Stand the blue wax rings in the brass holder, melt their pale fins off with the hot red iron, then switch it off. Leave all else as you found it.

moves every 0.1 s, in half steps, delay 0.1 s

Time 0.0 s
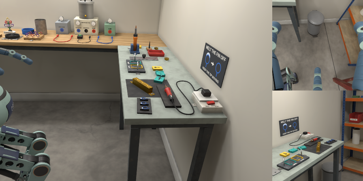C527 R412568393578561485463525411142t500418647i571541647m429541647e361474469

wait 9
R504500503500498500500t500501500i499500500m501500500
R522498515497488506500t500512500i490494500m510494500
R544496531494474515500
R567494548488460525500t500511499i491495499m509495499
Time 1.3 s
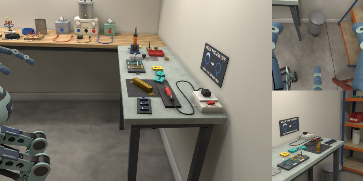C527 R416568395577563489468523408134t500425647i565538647m435538647e361474470

R584494561481448531500t500507499i491495499m509495499
R589492567474444535500t500506500i490495500m510495500
R593492570466444534500t500505500i490494500m510494500
R594492572460444531500t500506500i489494500m511494500
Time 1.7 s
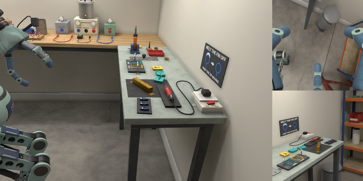C527 R433567409560580503502503400110t500435647i553531647m447531647e358474472

R595492574457446526500t500507500i490494500m510494500
R592494573457452517500t500508500i490494500m510494500
R592494573459456509500t500508500i490494496m510494496
R584494566467462502500t500508500i490494493m510494493
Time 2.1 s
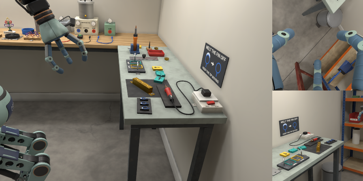C527 R454566424544590495541475412086t500444647i542524647m458524647e359474470

R572496556476470497500t500509500i489494488m511494488
R557498546484478495500t500510499i489494489m511494489
R542500534491486496500t500512494i490494493m510494493
R522500520496492497500t500512490i491494497m509494497
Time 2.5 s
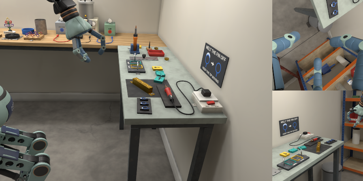C527 R469565435546588489557461428057t500455646i527516634m473516634e364474468

Rt500512488i490494499m510494499
Rt500511492i489494500m511494500
Rt500508496i494496500m506496500
Rt500506499i495497500m505497500
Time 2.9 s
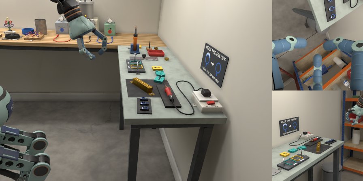C527 R470565437547587489558459430029t500470634i516509633m484509633e365475468

Rt500505499
Rt500505500i497499500m502499500
Rt500508500
Rt500506500 B505502497
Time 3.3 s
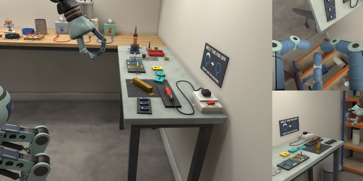C527 R470565437547587489558459430019t500477633i513507633m487507633e365475468

Rt500506500m501500500 B514506491
Rt500501499i500499499 B525510483
Rt500503498i496498497m504498497 B536514476
Rt500503500i501500500m500499500 B544518471
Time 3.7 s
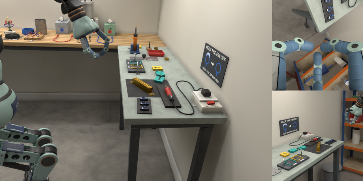C527 R475565438547587487556460427014t500483633i512507632m488507633e369475472

Rt500502499i498499499m503498498 B551520467
Rt500504498i495497497m505497497 B556522464
Rt500501501i501501501m499501501 B559523462
B561523461
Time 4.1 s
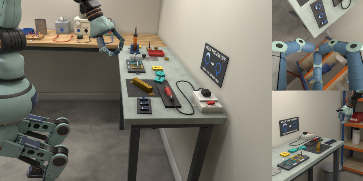C527 R489565444545587483548460422006t500487631i508505630m492505630e386475487

Rt500499502 B559522462
R501500497 B555521464
B549519467
B542517472
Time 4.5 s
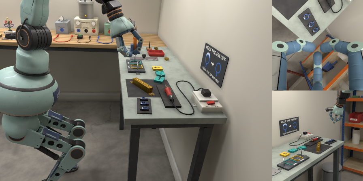C527 R505565448543587477539460417011t500486633i512507632m488507632e408475503

B534513477
B524510484
B514506490
hold
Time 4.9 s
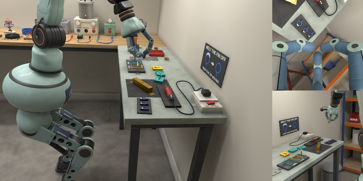C527 R514565449541588475533460415011t500486633i512507632m488507633e423475511

hold
hold
hold
hold
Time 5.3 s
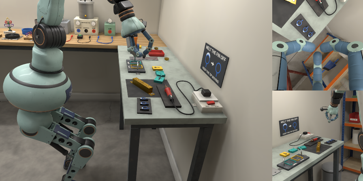C527 R514565448541587475533460415011t500486633i512507632m488507633e423475511

hold
hold
R502530499505500509500
R504562498513500520500
R507590496522500531500
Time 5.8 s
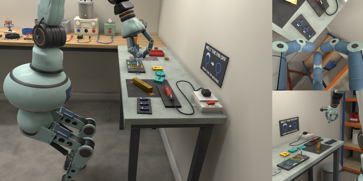C527 R514570449537590477535464414011t500486633i512507632m488507633e429476508

R507606496526500538500
R507604496523500538500
R505588497519500531500
R504566498514500522500
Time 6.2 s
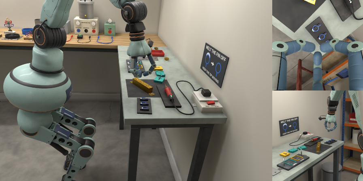C527 R514589448514599492541487410011t500486633i512507632m488507633e445484498

R502548499509500516500
R502526499504500507500
R500508500
hold
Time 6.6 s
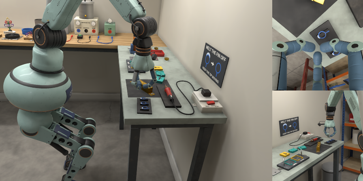C527 R515600448502600500541499409011t500486633i512507632m488507633e454491491

hold
R500516500500506500500
R502532499500512500500
R503538501500516500500
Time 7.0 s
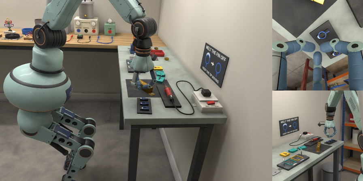C527 R514602448502600500540499408011t500486633i512507632m488507633e455491491

R501538502500518500500
R500532500500514500500
R500526500500508500500
R502520499
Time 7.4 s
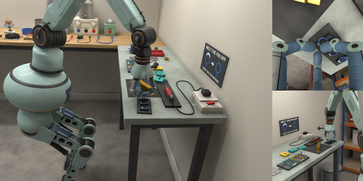C527 R515610448501600500529499404011t500486633i512507632m488507633e458494489

R500514500
R500506500
hold
hold
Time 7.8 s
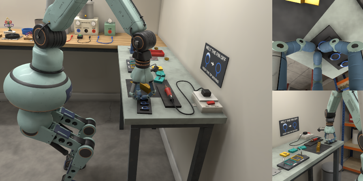C527 R515613448502600500527499404011t500486633i512507632m488507633e459495489

Rt500506500i496497500m504498500
hold
R501500502i496497500m504497500
Rt500505500i496497500m504497500
Rt500504500i496498500m504497500
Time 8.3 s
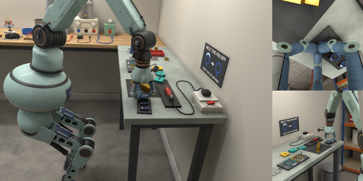C527 R515613448502600500527499404002t500492633i508504633m492505633e459495489

Rt500502499i498499499m502499499
Rt500503496i496498496m504498496
R500500500
R500496500t500505497i495497496m505497496
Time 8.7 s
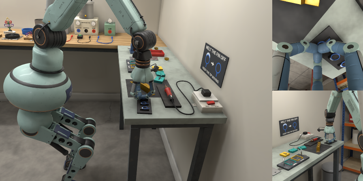C527 R515613448502600500527499404000t500493633i507504633m494504632e459495489

R500488500i495497497m504497498
R500484500t500504498
R500476500
R499470498
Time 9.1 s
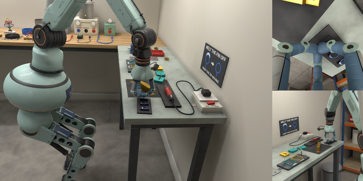C527 R515610448502600500527499404000t500494633i507504633m494504633e458495489

R499470498
R500474500
R500484500
hold
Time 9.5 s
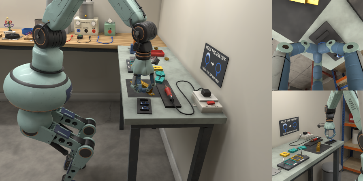C527 R515604448502600499527499404000t500494633i507504633m494504633e456492491

hold
hold
R500482512504510495500
R498464522511524492500
R495456532523542488500
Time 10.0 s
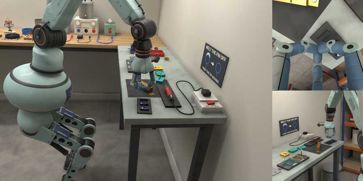C527 R515601450504600502522501402000t500494633i507504633m494504633e454491491

R495460537535556485500
R495466537543562488500
R495474537547566490500
R493480538551566493500
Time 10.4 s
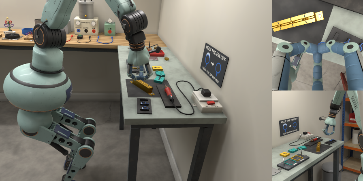C527 R514593459519595523481527406000t500494633i507504633m494504633e448486493

R493484538552562495500
R495490537554560498500
R495494537555560500500
R494496540557560501500
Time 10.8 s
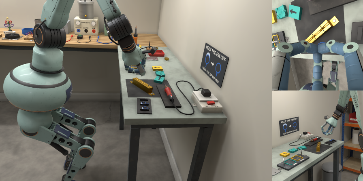C527 R514589469542578546441562448000t500494633i507504633m494504633e444485491

R493498541558558502500
R493502541557556505500
R493506542558554507500
R494512544558550507500
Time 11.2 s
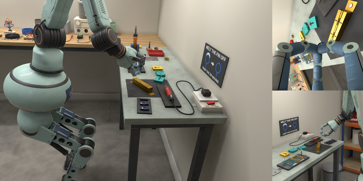C527 R513589477560560553429570500000t500494633i507504633m494504633e443485490

R495518546557546508500
R495522541550540512500
R497526536541530512500
R497528529528520510500
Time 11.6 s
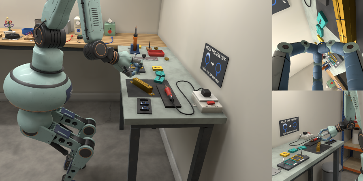C527 R513592486574543551433555550000t500494633i507504633m494504633e446487488

R498526522517510507500
R498516513509502504500
hold
hold
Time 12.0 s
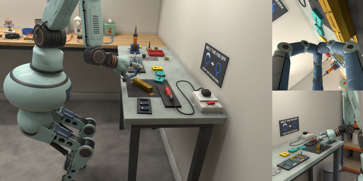C527 R512597490576540551435545560000t500494633i507504633m494504633e450490486

hold
Rt500502499i498499499m502499499
Rt500499500i499500500m501500500
Rt500498500i502501500m498501500
Rt500498500
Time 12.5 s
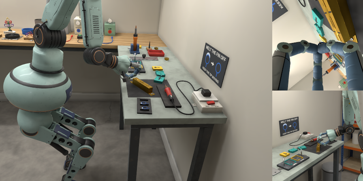C527 R512596490575541552434546560000t500493633i506504633m494504633e450490486

Rt500498500
hold
R502502499t500499499
R504508498500498500500
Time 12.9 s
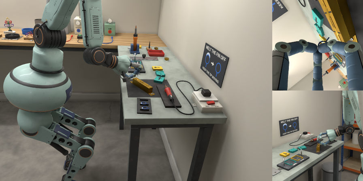C527 R512596490575541552434546560003t500490633i508505633m492505633e450490486

R503510496
R503512496500496500500
R503508496
R502504499
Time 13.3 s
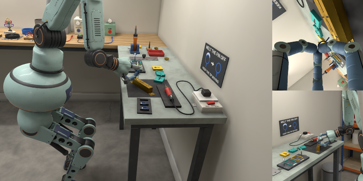C527 R513599490574541553433546559003t500490632i508505633m492505633e452492484

hold
hold
hold
R498502501504496503500
R497504504505494504500
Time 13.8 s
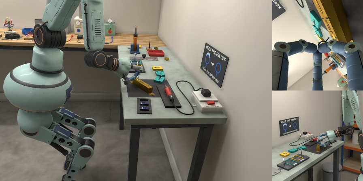C527 R513599490574541553433546559003t500490632i508505633m492505633e453492484

R496504505505494504500
R497504506506494503500
R499506503
R500506500501498502500
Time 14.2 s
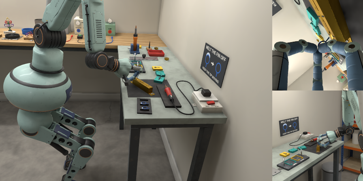C527 R512600491571540558429541557003t500490632i508505633m492505633e454493482

R500506500
R498508501
R497510499
R499508498
